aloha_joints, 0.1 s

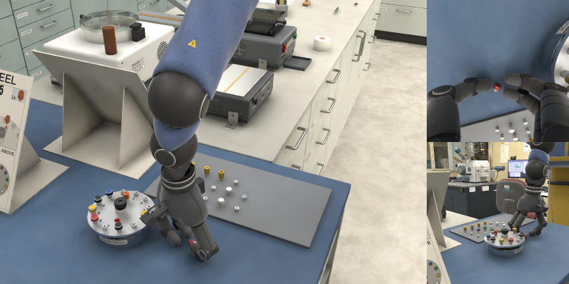R joints 96 -5 -136 84 -51 11 -150, 737 92 6, -1 -12 -99, 86 -50 5, 20, tips 0 -22 158, 15 20 160, -15 21 160. Torso joints 875. Base. Camera 490 667 659, 27 -79 -55, -95 -32 0
[1.684, -0.086, -2.375, 1.467, -0.893, 0.195, -2.624, 0.13, 0.000, -0.022, 0.158, 0.015, 0.020, 0.160, -0.015, 0.021, 0.160, 0.875, 0.000, 0.000, 0.000]

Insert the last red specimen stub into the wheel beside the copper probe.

[1.684, -0.086, -2.375, 1.467, -0.893, 0.194, -2.624, 0.09, 0.000, -0.017, 0.158, 0.015, 0.016, 0.160, -0.015, 0.015, 0.160, 0.875, 0.000, 0.000, 0.000]
